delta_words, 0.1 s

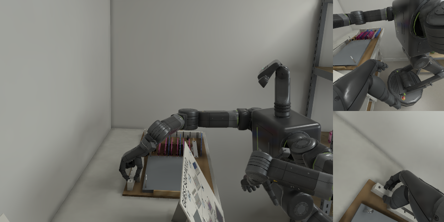R -122 611 1255, -1 100 0, -100 -1 4, 15, tips 15 31 124, 24 59 125, 7 61 125, -10 40 60, -21 40 54. L 362 564 1063, 48 87 16, 31 0 -95, 96, tips 15 12 123, 21 -106 124, 4 -106 125, -13 -107 122, -28 -104 102. Base. Camera 659, 1 25 97, 100 -4 0

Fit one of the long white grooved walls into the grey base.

R up 1 near 15 close 15t501510497i499496499m500494498r500501497l500500498 L right 0 B500500500
